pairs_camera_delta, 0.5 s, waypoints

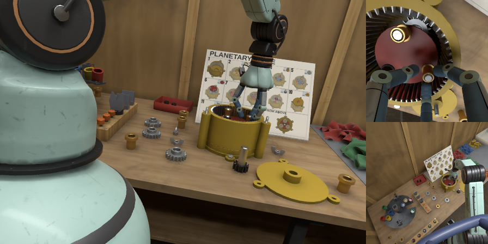R 203 -21 779, -12 93 35, 97 18 -14, 27, tips 0 -23 147, 18 9 145, -19 9 145. Base. Camera 342, 12 -93 -35

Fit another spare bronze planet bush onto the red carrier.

position x=+2 y=-4 z=-1 rotation rx=+0.0 ry=+0.0 rz=+0.1 grip=+14 thumb thumb_x=+0 thumb_y=+0 thumb_z=+0 index index_x=+8 index_y=+7 index_z=+2 middle middle_x=-8 middle_y=+8 middle_z=+3 | base forward=+0 left=+0 turn_left=+0.0
